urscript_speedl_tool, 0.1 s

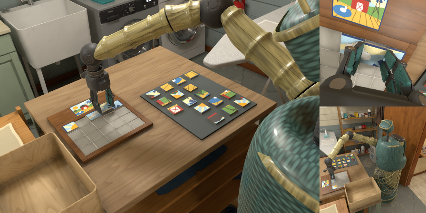R -298 741 1045, 0 100 0, 79 0 61, 50. Base. Camera 794, -5 59 80, 100 8 0

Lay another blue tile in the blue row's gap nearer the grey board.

speedl(in_tool([0.000, 0.000, 0.000, 0.00, 0.00, 0.00]), a=5)
rq_move(151)
set_base([0.000, 0.000, 0.00])
